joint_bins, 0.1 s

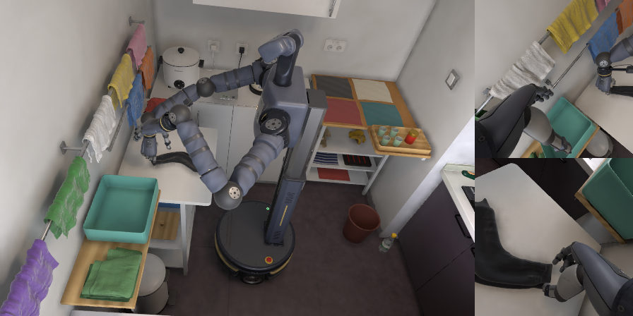R joints 72 -6 -98 30 -80 64 118, 610 13 68, 3 -38 -93, -7 92 -38, 28, tips 15 17 124, 15 77 125, 6 43 74, -10 40 66, -22 39 59. L joints 73 62 -41 113 76 -86 24, 525 280 442, 8 -2 -100, -94 32 -9, 96, tips 15 12 123, 21 -106 124, 4 -106 125, -13 -107 122, -28 -103 103. Torso joints 848. Base. Camera 257 1202 1370, -4 -69 -73, -99 -4 9

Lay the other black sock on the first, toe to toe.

129 137 130 143 129 122 139 74 128 128 128 128 128 128 128 128 128 128 128 128 128 128 128 128 128 128 128 128 128 128 255 128 128 128 128 128 128 128 128 128 128 128 128 128 128 128 128 128 128 128
